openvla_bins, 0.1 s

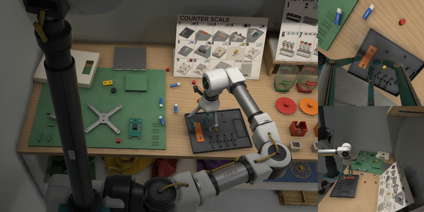R 193 85 1583, -3 61 79, 99 -10 12, 33, tips 0 -42 199, 12 7 199, -11 6 200. Base. Camera 2161, 5 -59 -81

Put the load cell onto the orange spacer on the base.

127 124 123 128 128 128 63 128 137 128 140 135 128 116 135 128 128 128 128
